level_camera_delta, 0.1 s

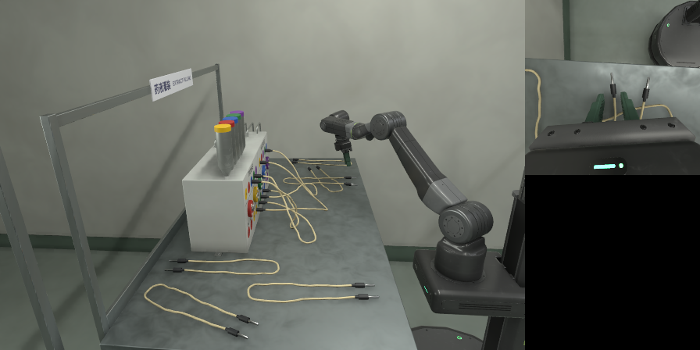R 394 598 1693, 21 98 0, 1 0 -100, 30. Base. Camera 686, -2 36 93, 100 5 0

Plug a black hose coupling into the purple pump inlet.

R501517501500502500500 B500500500
